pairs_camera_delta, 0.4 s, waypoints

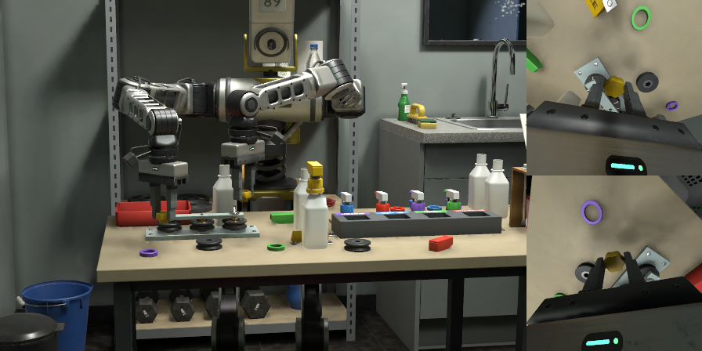R -224 88 1912, 0 99 16, -80 -10 60, 35. L -46 42 1968, 0 99 16, -56 13 -82, 34. Base. Camera 464, 0 -99 -16

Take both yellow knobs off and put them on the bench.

R: position x=+0 y=+49 z=+8 rotation rx=-0.1 ry=+0.0 rz=+0.0 grip=-34 | L: position x=+5 y=+24 z=-10 rotation rx=-0.2 ry=+17.6 rz=+2.8 grip=-34 | base forward=+0 left=+0 turn_left=+0.0
